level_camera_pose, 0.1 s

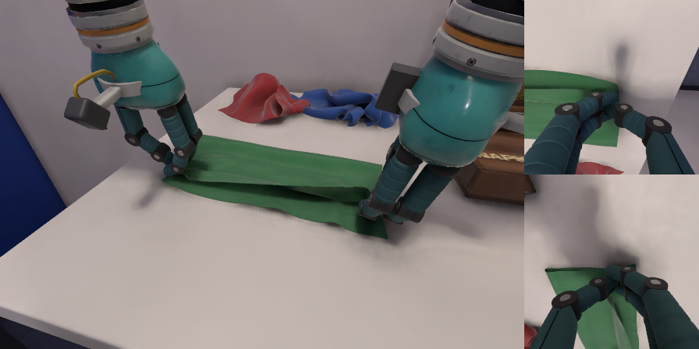R 124 172 201, -7 97 22, -40 18 -90, 0, tips 0 -2 144, 12 0 145, -12 6 148. L -117 172 282, 5 98 20, -97 0 26, 0, tips 0 -1 142, 12 0 145, -12 -2 146. Base. Head 14 34. Camera 195, 0 57 82, 100 0 0
R531543300493597522460518410000t500500500i500500500m500500500 L471543321505598520403500526000t500500500i500500500m500500500 B500500500 E500500

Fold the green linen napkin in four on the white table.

R531543300493597522460518410030t500474502i500521502m500518499 L471543320505598519403500526029t500525504i500475502m500476501 E500499
